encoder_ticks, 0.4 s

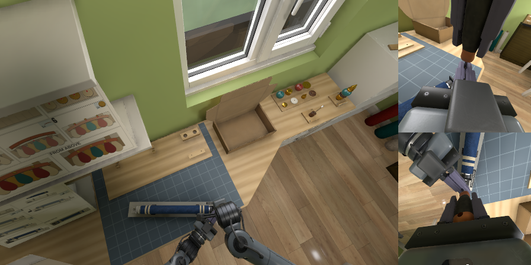R joints -16 25 -58 118 42 -88 90, 172 -91 162, 0 0 -100, 94 33 0, 34. L joints -24 8 -55 67 18 34 -3, 171 -90 97, 73 -66 -21, -67 -74 -1, 6. Torso joints 721. Base. Head 0 69. Camera 216 0 988, 36 0 -93, 0 -100 0
1861,2335,1383,3390,2527,1052,3075,34,1777,2138,1417,2808,2252,2430,2015,6,721,0,0,2048,2049,2830

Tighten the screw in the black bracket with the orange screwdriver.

1880,2323,1350,3377,2666,1050,3282,29,1777,2139,1417,2809,2252,2429,2015,7,721,0,0,2048,2047,2830
